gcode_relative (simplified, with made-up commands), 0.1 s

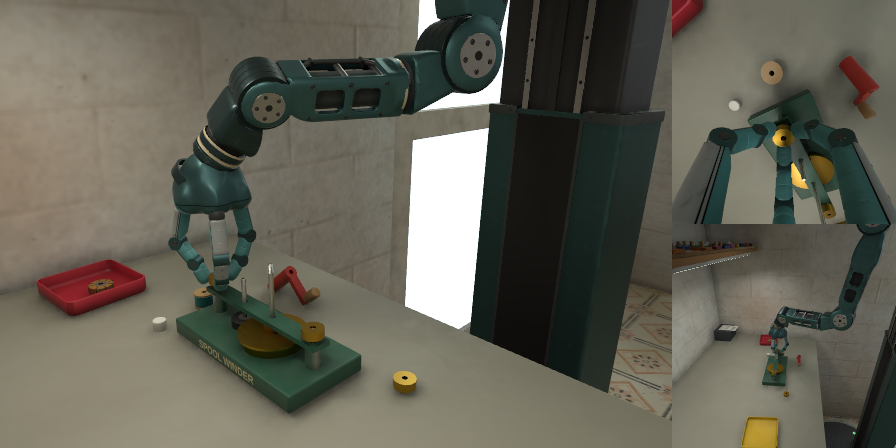R 433 -108 76, 0 0 -100, -73 69 0, 20, tips 0 -19 152, 16 9 151, -16 9 151. Base. Camera 628 484 340, -51 -80 -31, -84 54 0

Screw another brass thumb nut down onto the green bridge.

G91 G1 X0.2 Y0.1 Z-0.5 A0.0 B0.0 C-12.5 S5.3
